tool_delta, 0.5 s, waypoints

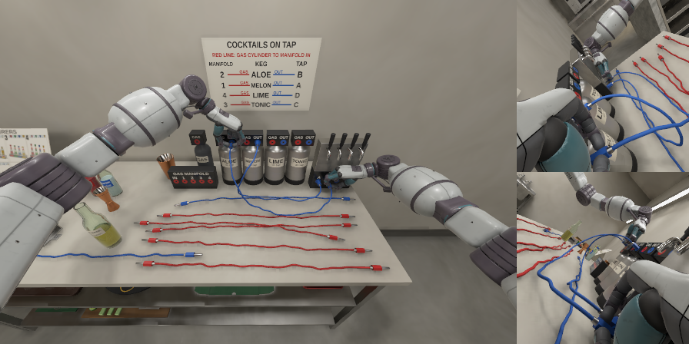R 335 560 615, -53 82 20, -84 -54 -2, 1, tips 26 41 134, 27 70 136, 9 55 80. L -113 364 643, 0 99 11, -100 0 -6, 1, tips 24 -42 134, 27 -71 136, 9 -55 79. Base. Head 0 38. Camera 609, 0 61 79, 100 0 0

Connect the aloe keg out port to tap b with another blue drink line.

R497499498500499500499t502520489i504482488m500500501 L497500499500498500499t503481490i504518489m500500500 B500500500
